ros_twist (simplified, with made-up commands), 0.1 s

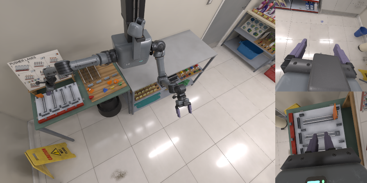R 23 -869 998, 9 -55 -83, -99 -17 0, 24. L 674 216 1146, 78 0 -62, 0 -100 0, 94. Base. Camera 849 -290 2075, -46 20 -87, 34 94 4

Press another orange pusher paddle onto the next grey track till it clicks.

right_twist: {linear: {x: 0.000, y: 0.000, z: 0.000}, angular: {x: 0.00, y: 0.00, z: 0.00}}
right_gripper: {position: 0.024}
left_twist: {linear: {x: 0.000, y: 0.000, z: 0.000}, angular: {x: 0.00, y: 0.00, z: 0.00}}
left_gripper: {position: 0.094}
cmd_vel: {linear: {x: -0.024, y: 0.160}, angular: {z: 0.00}}
